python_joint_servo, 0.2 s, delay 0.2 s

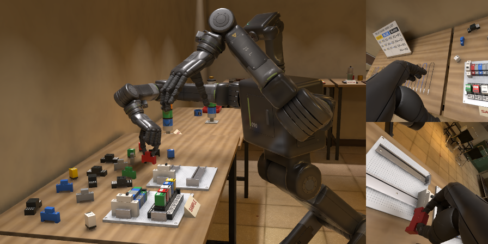R joints 99 48 -88 92 128 -82 -91, 461 -163 109, 15 11 -98, -64 77 -1, 10, tips 16 28 124, 15 62 126, 7 45 63, -10 42 56, -22 42 51. L joints 105 45 -50 103 74 -112 48, 486 232 337, 0 0 -100, -100 0 0, 96, tips 15 12 123, 21 -106 124, 4 -106 125, -13 -107 122, -28 -104 102. Torso joints 220. Base. Camera 901 1178 502, -39 -90 -20, -92 40 -3
right.servo_j([1.725, 0.831, -1.535, 1.601, 2.227, -1.427, -1.588])
right.gripper.move(0.010)
right.move_thumb(0.016, 0.028, 0.124)
right.move_index(0.015, 0.062, 0.126)
right.move_middle(0.007, 0.045, 0.063)
right.move_ring(-0.010, 0.042, 0.056)
right.move_little(-0.022, 0.042, 0.051)
left.servo_j([1.833, 0.781, -0.873, 1.791, 1.284, -1.953, 0.833])
left.gripper.move(0.096)
left.move_thumb(0.015, 0.012, 0.123)
left.move_index(0.021, -0.106, 0.124)
left.move_middle(0.004, -0.106, 0.125)
left.move_ring(-0.013, -0.107, 0.122)
left.move_little(-0.028, -0.104, 0.102)
torso.move(0.220)
base.move(0.000, 0.000, 0.000)

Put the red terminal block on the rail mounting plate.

right.servo_j([1.669, 0.752, -1.543, 1.715, 2.216, -1.418, -1.658])
right.gripper.move(0.000)
right.move_thumb(0.016, 0.042, 0.120)
right.move_index(0.017, 0.048, 0.121)
right.move_little(-0.021, 0.041, 0.052)
left.servo_j([1.831, 0.781, -0.873, 1.791, 1.284, -1.952, 0.833])
torso.move(0.221)
